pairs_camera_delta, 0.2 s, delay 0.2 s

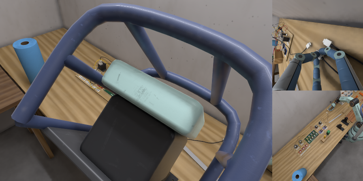R 523 279 891, -45 -2 89, 31 94 18, 5, tips 0 -1 143, 14 5 145, -15 4 145. Base. Camera 1679, 4 -73 -69

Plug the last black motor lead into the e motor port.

position x=-1 y=-17 z=-14 rotation rx=+0.0 ry=+0.7 rz=-3.0 grip=-5 thumb thumb_x=+0 thumb_y=+6 thumb_z=-3 index index_x=-20 index_y=-8 index_z=-12 middle middle_x=+21 middle_y=-7 middle_z=-12 | base forward=+0 left=+0 turn_left=+0.0
